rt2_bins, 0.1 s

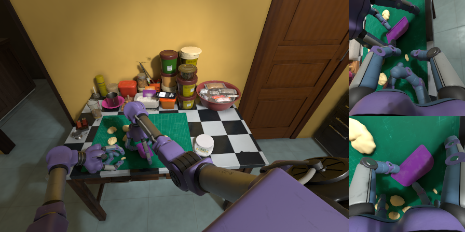R 707 -248 18, 0 -1 -100, 12 99 -1, 55, tips 0 -38 170, 123 0 174, 0 36 168, -122 0 174. L 688 -102 40, 3 -77 -64, -100 -4 0, 36, tips 0 27 179, 35 0 179, 0 -28 179, 26 0 114. Camera 90 -48 779, 63 -43 -65, -57 -82 0

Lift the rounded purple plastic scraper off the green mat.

0 128 127 140 128 128 124 203 128 128 128 128 128 128 128 128 128 129 128 128 131 126 124 128 128 128 208 128 128 128 128 128 128 128 128 128 128 128 128
